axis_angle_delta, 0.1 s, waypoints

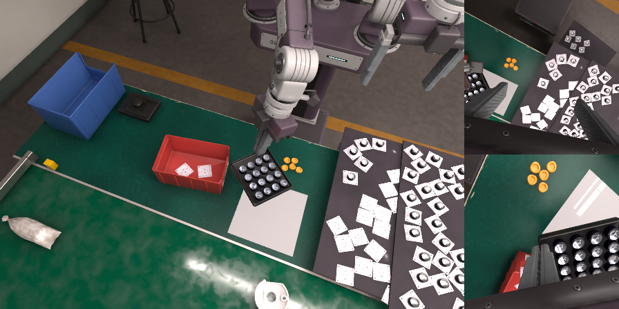R 561 -34 128, 18 -12 -98, 67 74 3, 2. L 456 191 362, 0 0 -100, -26 97 0, 110. Camera 951 31 766, -47 -17 -87, -36 93 1

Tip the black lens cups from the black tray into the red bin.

right position: -2.4 -0.8 1.4; rotation: 0.04 0.06 -1.00 17.3; gripper: 0.0
left position: 0.0 -0.1 0.0
